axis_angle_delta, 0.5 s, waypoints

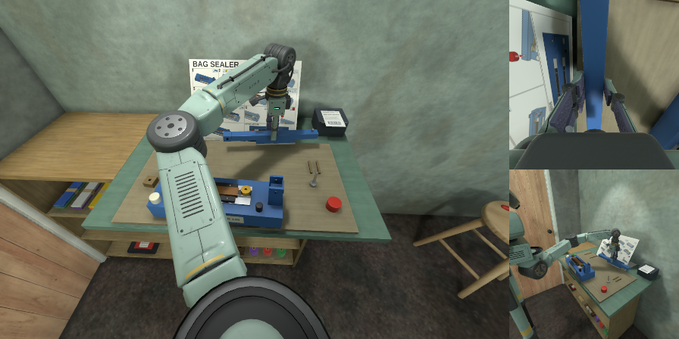R 828 -91 87, 0 1 -100, -100 -1 0, 29. Base. Camera 236 -3 518, 69 -2 -73, -4 -100 0

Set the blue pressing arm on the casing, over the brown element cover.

position: -5.8 4.2 6.6; rotation: 0.00 0.00 1.00 37.6; gripper: 2.0
base: 0.0 0.0 0.0
